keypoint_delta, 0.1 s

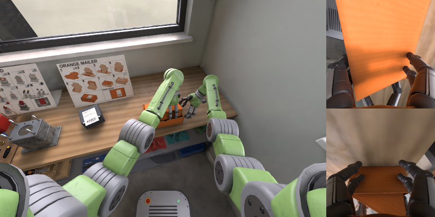R 141 680 511, -49 87 -11, 23 1 -97, 84, tips 18 -50 147, 18 50 147, -18 50 147, -18 -50 147. L 44 621 481, -2 100 5, -25 -5 97, 109, tips 20 66 147, 18 -59 148, -18 -61 149, -18 65 146. Base. Head 0 52. Camera 1566, 0 79 62, 100 0 0

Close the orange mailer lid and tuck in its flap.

R498501500500501499502500499i500500500m500500500r500500500 L512505504508505476496494507t499491501i500507500m500506500r500488502 B500500500
